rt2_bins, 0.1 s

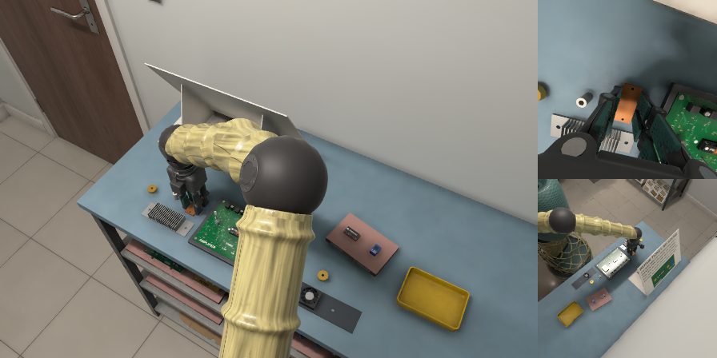R 744 61 19, 0 -1 -100, -30 -96 1, 28. Base. Camera 129 -306 997, 59 15 -79, 22 -98 -3

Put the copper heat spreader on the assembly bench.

0 128 128 128 128 128 128 158 128 128 128
